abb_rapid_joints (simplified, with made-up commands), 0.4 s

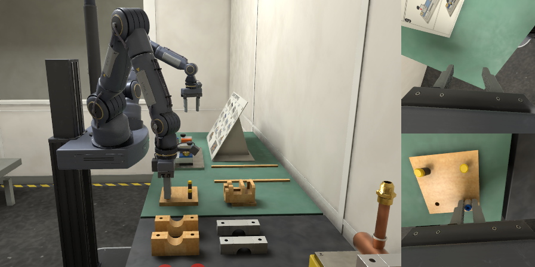R joints 30 26 -19 118 -13 24 -35, 292 -444 33, 0 1 -100, -1 -100 -1, 16. L joints 72 24 61 108 -47 63 -59, 382 387 162, 1 0 -100, -93 -38 0, 60. Torso joints 582. Base. Camera 358 -1364 449, 4 97 -24, 100 -4 0
T_ROB_R: MoveAbsJ [29.9,26.1,-19.3,117.6,-13.0,23.7,-34.7], v10, fine, tool0;
T_ROB_R: g_MoveTo 15.7;
T_ROB_L: MoveAbsJ [71.6,24.5,60.6,107.9,-46.7,62.8,-58.7], v10, fine, tool0;
T_ROB_L: g_MoveTo 59.5;
Set_torso [582.1];
Set_base [0.0,0.0,0.0];

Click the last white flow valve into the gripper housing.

T_ROB_R: MoveAbsJ [29.1,24.3,-19.6,117.8,-13.3,25.4,-34.4], v20, fine, tool0;
T_ROB_R: g_MoveTo 0.0;
T_ROB_L: MoveAbsJ [71.6,24.5,60.6,107.9,-46.7,62.7,-58.8], v10, fine, tool0;
